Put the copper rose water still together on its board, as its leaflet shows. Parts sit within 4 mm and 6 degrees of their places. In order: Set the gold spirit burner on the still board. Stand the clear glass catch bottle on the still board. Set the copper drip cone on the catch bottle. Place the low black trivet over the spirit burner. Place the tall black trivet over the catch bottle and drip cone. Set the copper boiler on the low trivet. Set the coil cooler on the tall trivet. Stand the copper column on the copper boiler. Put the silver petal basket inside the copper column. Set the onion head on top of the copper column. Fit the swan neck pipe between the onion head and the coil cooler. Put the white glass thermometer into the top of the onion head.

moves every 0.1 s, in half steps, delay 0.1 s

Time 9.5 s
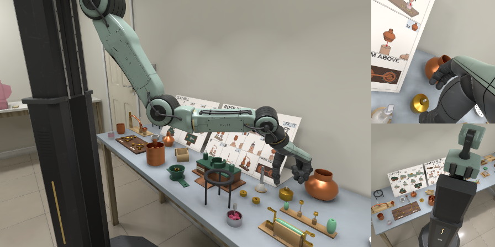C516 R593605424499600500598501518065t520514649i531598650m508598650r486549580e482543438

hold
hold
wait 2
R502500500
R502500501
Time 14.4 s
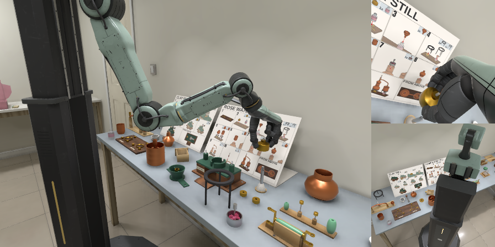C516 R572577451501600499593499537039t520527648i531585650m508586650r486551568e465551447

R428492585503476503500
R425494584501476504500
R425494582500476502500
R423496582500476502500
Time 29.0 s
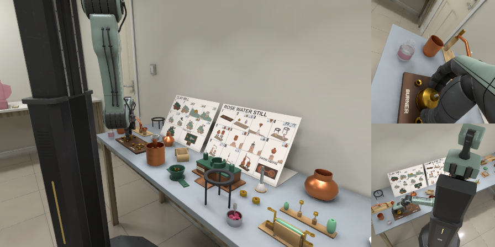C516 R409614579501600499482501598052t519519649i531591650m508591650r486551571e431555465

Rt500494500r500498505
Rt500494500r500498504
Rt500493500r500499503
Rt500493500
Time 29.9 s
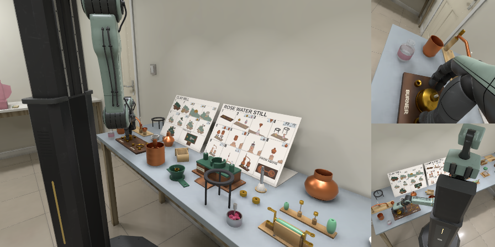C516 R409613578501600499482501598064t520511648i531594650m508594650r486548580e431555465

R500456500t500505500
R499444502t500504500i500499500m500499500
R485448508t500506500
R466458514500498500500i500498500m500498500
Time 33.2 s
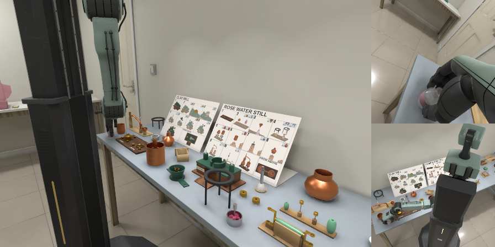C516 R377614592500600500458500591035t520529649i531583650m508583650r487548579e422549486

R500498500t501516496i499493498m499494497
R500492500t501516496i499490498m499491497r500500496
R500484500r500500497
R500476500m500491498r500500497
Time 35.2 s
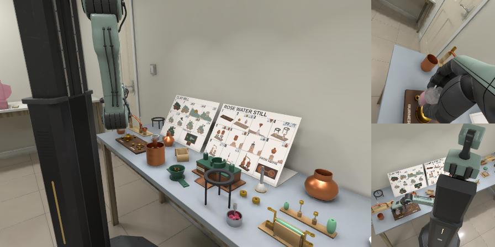C516 R403594573498600501488499599032t520531648i531582650m508582649r487551567e431555462

R546504462500518498500
R551516455498520499500
R561522446498522499500
R568526439500520498500
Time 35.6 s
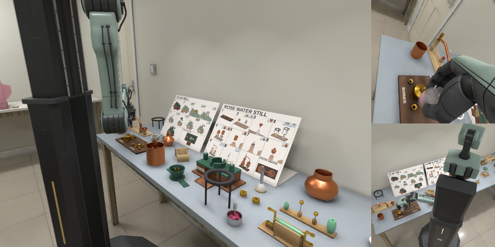C516 R415596564499600501503499600032t520531648i531582650m508582649r487551567e434556450

R570528434500512500500
R567530435
R557532445
R544530459
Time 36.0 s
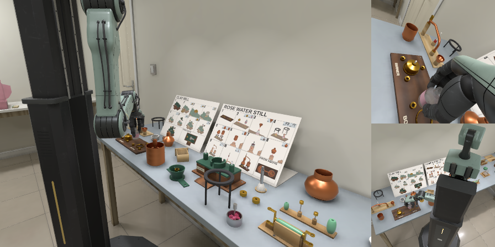C516 R428602551498600501509499600032t520531648i531582650m508582649r487551567e434555437

R527526475
R514522488
R505512497
hold
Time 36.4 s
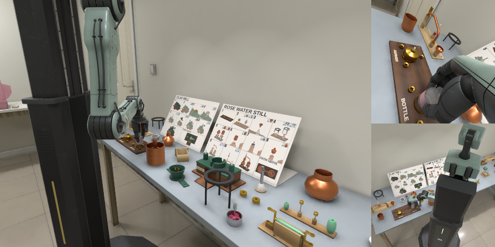C516 R434607546499600501508499600032t520531648i531582650m508582649r487551567e433554430

R500500500500500498500
hold
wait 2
R500502500
R500506498
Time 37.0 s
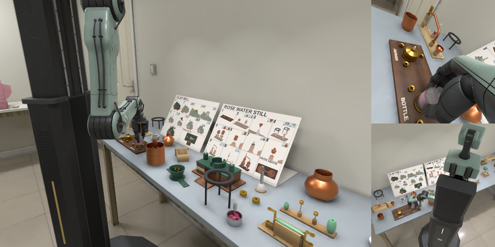C516 R434608546500600501508499600032t520531648i531582650m508582649r487551567e433554430

R500510498
R498510500
R498508500
R500508500
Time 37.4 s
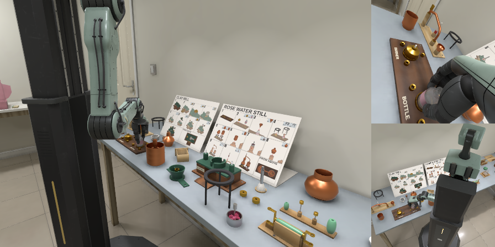C516 R434610546500600501508499600032t520531648i531582650m508582649r487551567e433554430

R500508500
R500508500
hold
hold
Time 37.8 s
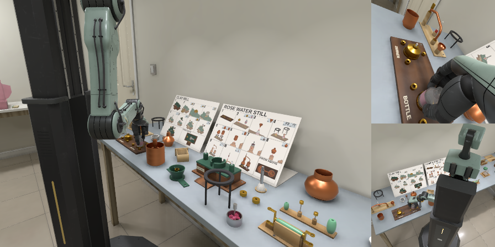C516 R434611546500600501508499600032t520531648i531582650m508582649r487551567e433554430

Rt500512497i499493498m500494498
Rt500504499i500498499m500498499
Rt500499500i500501500m500501500
hold
Ri500501500m500501500
Rt500499500i500501500m500501500
Rt500497500i500503500m500503500
Rt500492500i500507500m500507500r500499504
Rt500491500i500508500m500509500r500498507
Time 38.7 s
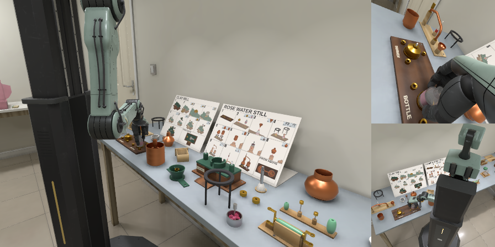C516 R434611546500600501508499600039t519528648i531585650m508585649r487551567e433554430

Rm500506500r500498509
Rt500497500r500499507
Rr500499505
Rr500500503
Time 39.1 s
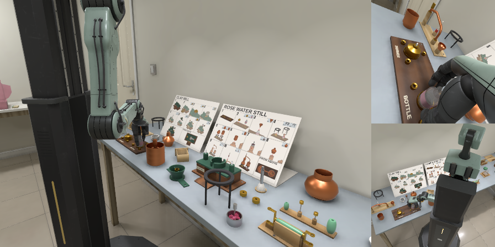C516 R434611546500600501508499600054t519520648i531593650m508592650r487549577e433554430

Rr500500502
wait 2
R500488500
R500476500
R500458500
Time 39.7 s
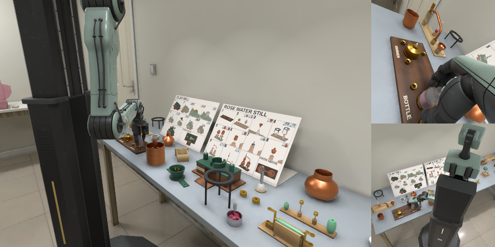C516 R434610546500600501508499600054t519520648i531593650m508592650r487549579e433554430

R500442500
R498444509
R497456523
R492470551500504500500
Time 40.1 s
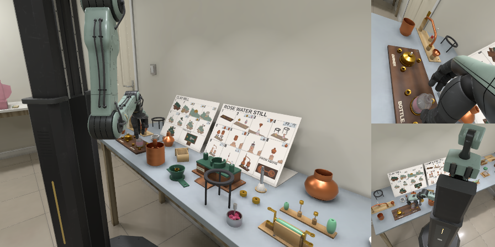C516 R433598548500600501508499600054t519520648i531593650m508592650r487549579e433554433

R488480577498508500500
R486490596498512500500
R483498603500514500500
R484508605500516500500
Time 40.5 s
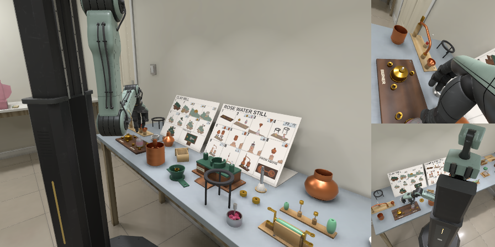C516 R431595565499600500516500599054t519520648i531593650m508592650r487549579e434556454

R488516604502518500500
R496522602502516500500
R503526598502516500500
R507528591502514500500
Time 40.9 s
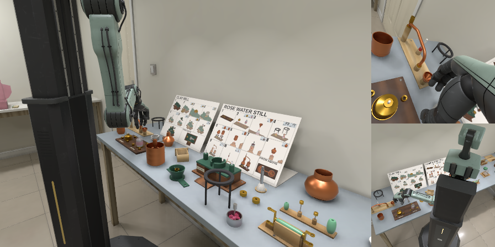C516 R428598585499600500526501596054t519520648i531593650m508592650r487549579e432554471

R509528580502510500500
R508520558
R506512535
R506506515
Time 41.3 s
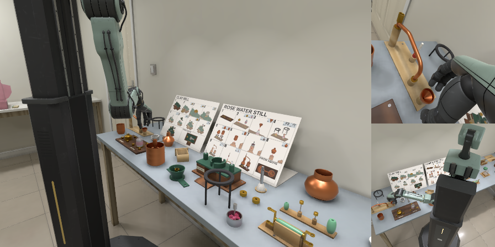C516 R430604604500600499534501594054t519520648i531593650m508592650r487549579e431549489

hold
hold
hold
R500514500
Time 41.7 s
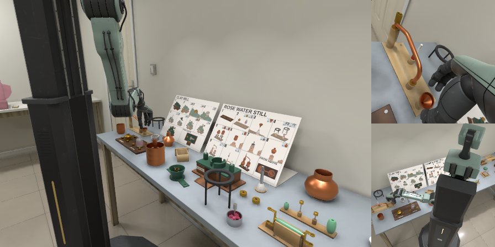C516 R430604605500600500534500594054t519520648i531593650m508592650r487549579e431549489

R500526500
R500526498
R500518498
R500510498
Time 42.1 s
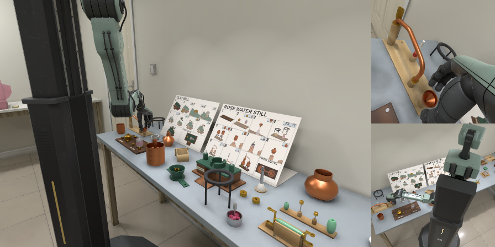C516 R430609605500600500534500594054t519520648i531593650m508592650r487549579e431549489

hold
hold
Rt500501500i500499500m500499500
Rt500505500i500495500m500495500
Rt500508500i500492500m500492500
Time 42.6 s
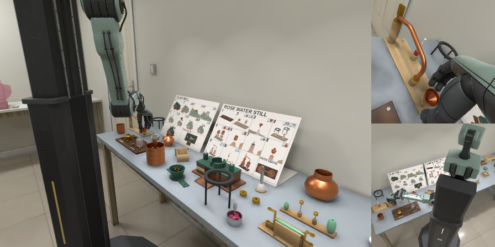C516 R430610605500600500534500594051t519521648i531591650m508591650r487549579e431549489

Rt500511500i500490500m500490500
Rt500506500i500494500m500494500
Rt500502500i499499500m500499500
Rt501506499i499498499m500498499r500500497
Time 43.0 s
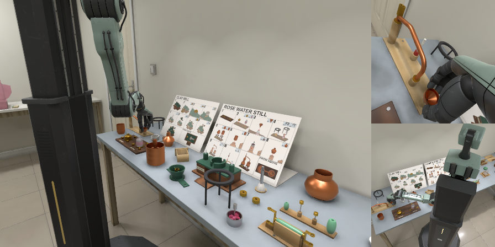C516 R430610605500600500534500594035t519529649i531583650m508583650r487549579e431549489

Rt501511498i499496499m500496498
Rt501510498r500500496
R500494500t501510498i500494499m500494499r500500497
R500488502t500510498r500500497
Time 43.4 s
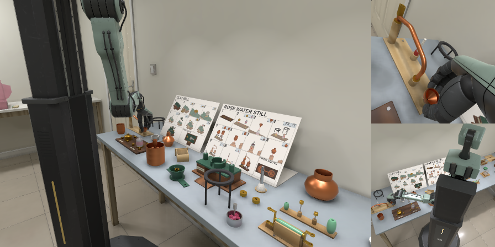C516 R430609605500600500534500594033t520531648i530583650m508583649r487549575e431549489

R500478500i500493499r500500497
R500468500r500501497
R500468500500500498500i499494499r500501497
R500476500
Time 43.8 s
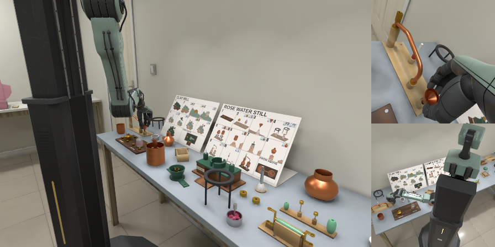C516 R430604605500600500534500594032t519530648i531582650m508582650r487550572e431549489

R500486500t501511498r500501497
hold
hold
Rr500501498
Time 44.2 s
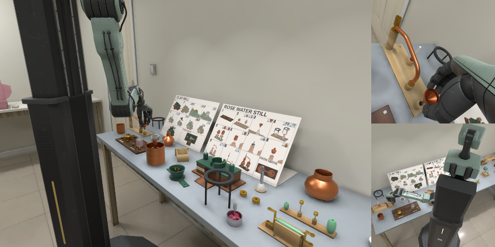C516 R430602605501600500534500594033t519530648i531582650m508582650r487551568e431549489

R500500498
R502494489
R503484477
R502474458500498500500
R502464442500494500500
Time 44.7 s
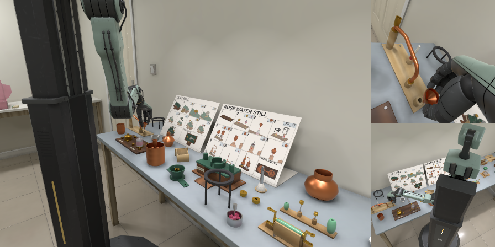C516 R431599600500600500533499594033t519530648i531582650m508582650r487551567e431551484

R505460425500490500500
R504462415498486500500
R505468408498484500500
R504476404498484500500
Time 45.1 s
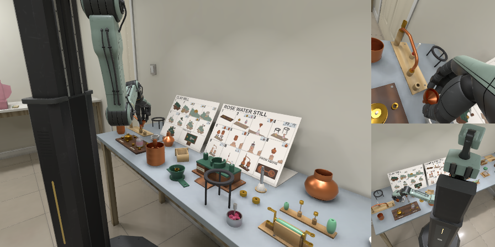C516 R432591584500600501525499597033t519530648i531582650m508582650r487551567e432554472

R505486402498486500500
R505492400499486502500
R505496402498486500500
R504498406498488500500
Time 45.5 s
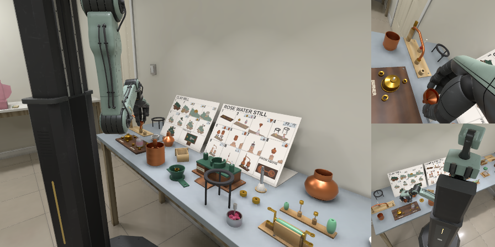C516 R433588560500600501513499599032t519530648i531582650m508582650r487551567e434556447

R502502423498490500500
R502510442
R502518467
R501520485
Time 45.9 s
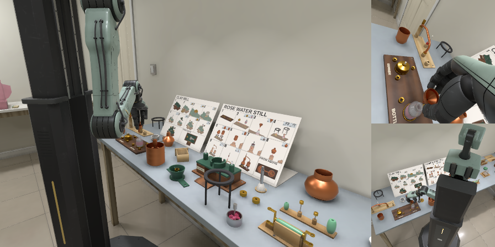C516 R434589547500600501509499600032t519530648i531582650m508582650r487551567e433554433

R501512496
hold
R500500500
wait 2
R498504500
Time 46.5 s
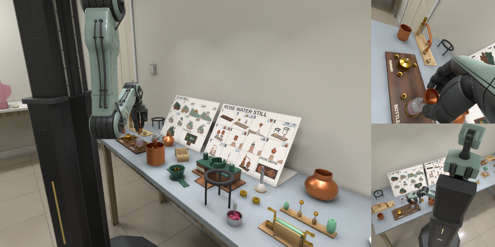C516 R434591546500600500509500600032t519530648i531582650m508582650r487551567e433554432

R499510502
R500510500
R500508500
R500510500
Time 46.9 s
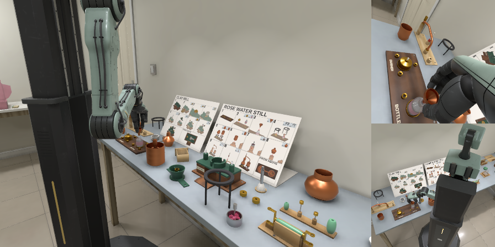C516 R434593546500600500509500600032t519530648i531582650m508582650r487551567e433554432

R500510500
R500510500
R500510500
R500510500
